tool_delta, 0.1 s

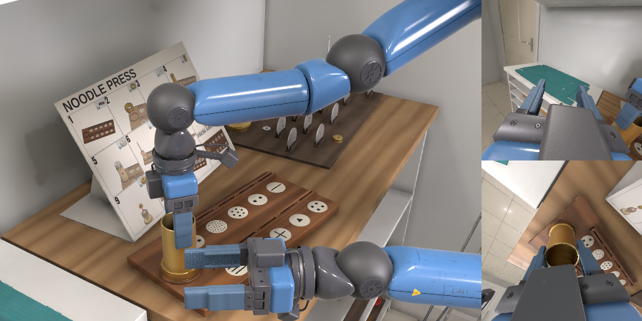R -97 559 731, 0 100 0, -32 0 95, 58. L -53 479 525, -100 0 -8, -8 0 100, 63. Base. Camera 670, 1 50 86, 100 -1 0

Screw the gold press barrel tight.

R500500501500500559487 L500500500 B500500500
